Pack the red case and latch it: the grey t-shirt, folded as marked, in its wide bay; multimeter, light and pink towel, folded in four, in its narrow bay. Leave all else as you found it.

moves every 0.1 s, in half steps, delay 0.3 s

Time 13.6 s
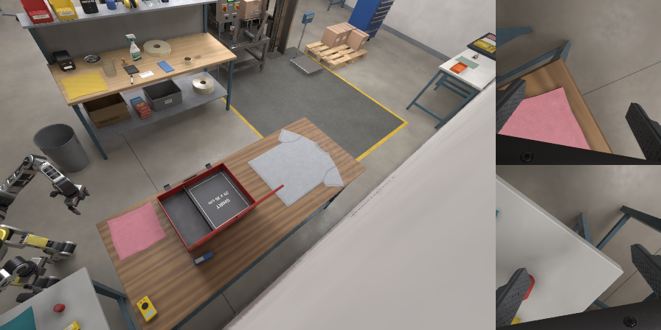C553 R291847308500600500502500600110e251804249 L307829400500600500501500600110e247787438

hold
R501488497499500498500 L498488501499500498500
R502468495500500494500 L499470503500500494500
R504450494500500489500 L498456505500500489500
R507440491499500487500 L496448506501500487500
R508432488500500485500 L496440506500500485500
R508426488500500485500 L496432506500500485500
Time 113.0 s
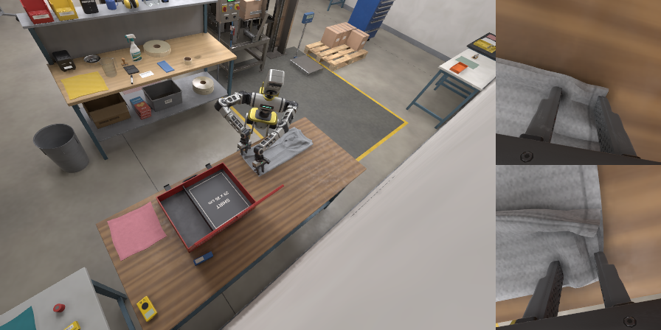C553 R544875557509599488421500438035e489792606 L579874510523592469421499438037e613809579

R500508500502500499493 L501512502502500499495
hold
hold
hold
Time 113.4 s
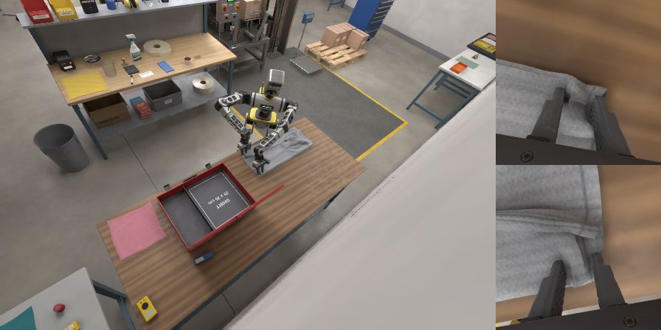C553 R544875557509599488421500438029e489792606 L579874510523592469422499438030e613809579

R499508498500500500493 L501512502502500499490
L501512502502500499490
R498508501 L501512502502500499503
hold
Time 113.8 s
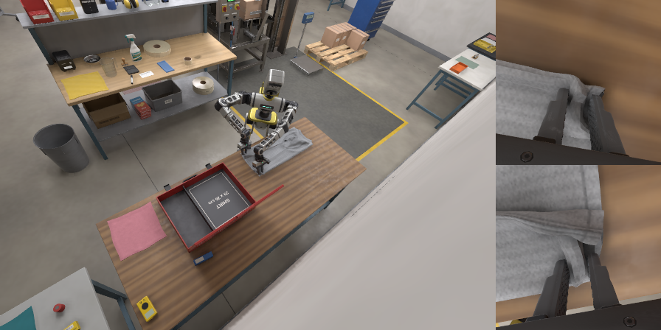C553 R544875557509599489421500438022e489792606 L579874510523592469422499438023e613809579

R497510499502500499492 L500512500503502501492
R497508499502500499492 L500512500503502501492
R497508499 L501512502502500499494
R497510499501500502500
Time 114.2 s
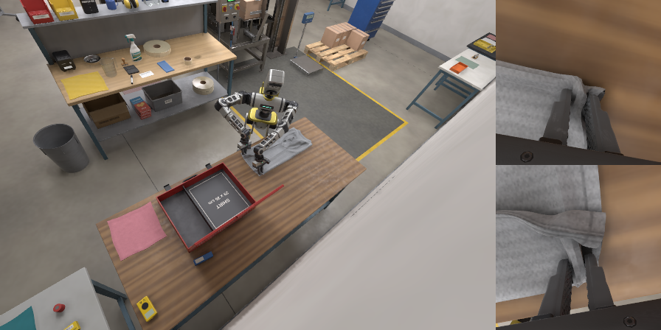C553 R544875557509599488421500438016e489792606 L579874510524592469422499438016e613809579

hold
L500514500
hold
L500512500503500501490
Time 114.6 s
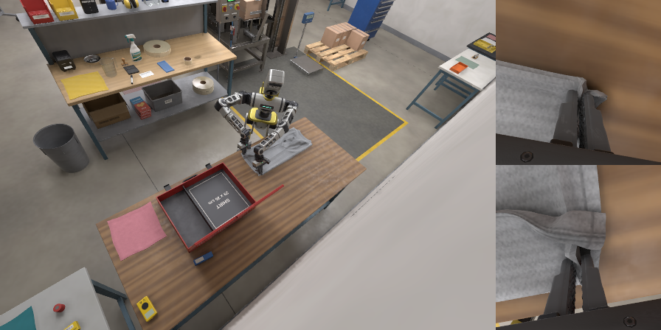C553 R544875557509599488421500438009e489792606 L579874510523592469421499438004e613809579

hold
L500514500
R497508499
hold
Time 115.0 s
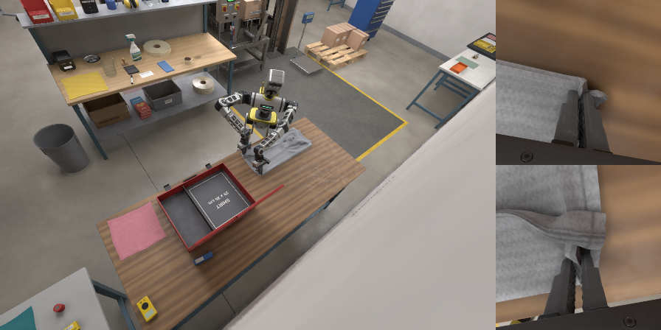C553 R544875557509599488421500438009e489792606 L579874510523592469421499438003e613809579

hold
R497510499
L500512500
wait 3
R497508499
hold
L500514500
R497510499
L501512502
hold
hold
L500514500
hold
R497508499 L500512500
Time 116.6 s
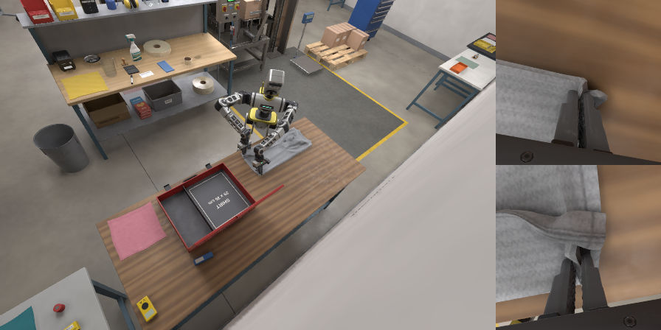C553 R544875557509599488421500438009e489792606 L579874510523592469421499438003e614809579

hold
R497510499
hold
hold
hold
hold
hold
hold
hold
hold
hold
L500514500
hold
L500512500
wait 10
R500500500 L501502502
R501490504 L503490503
R504478505 L506478504502500499500
